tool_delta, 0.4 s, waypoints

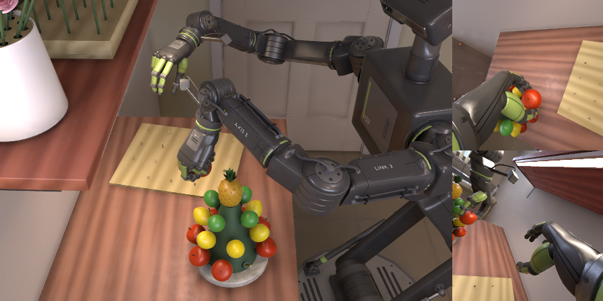R -170 720 1065, -30 82 -49, -42 -57 -71, 58, tips 15 10 124, 23 83 126, 6 83 126, -10 41 66, -22 39 59. L -73 801 850, 21 93 30, 72 -36 59, 39, tips 15 -18 124, 24 -73 125, 6 -70 125, -10 -41 57, -21 -41 52. Base. Camera 1015, -1 66 75, 100 2 0

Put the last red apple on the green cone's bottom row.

R500500500500500500501t500500500i500501500m500501500r500500499l500500500 L441463429484519489485t501480496i499511498m500509497r500499499l500499499 B500500500
